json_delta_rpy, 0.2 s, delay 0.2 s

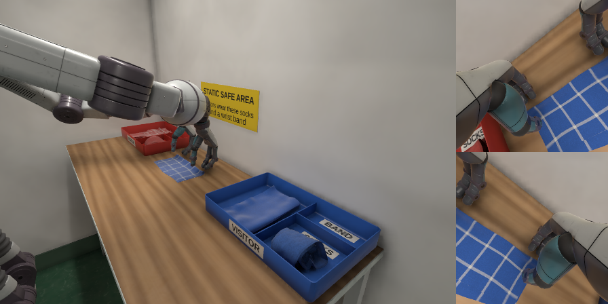R 753 -109 44, -42 -3 -91, 90 7 -42, 42, tips 21 27 153, 30 89 155, 5 89 154. L 755 89 44, -43 3 -90, -90 6 43, 42, tips 21 -27 153, 30 -89 155, 5 -89 155. Base. Camera 273 -976 477, 55 75 -36, 81 -59 1

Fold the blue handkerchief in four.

{"right": {"position": {"x": 2.8, "y": -0.1, "z": 10.3}, "rotation": {"roll": 0.4, "pitch": -2.4, "yaw": 0.0}}, "left": {"position": {"x": 3.2, "y": -0.9, "z": 12.8}, "rotation": {"roll": -0.1, "pitch": -2.3, "yaw": -0.5}}}
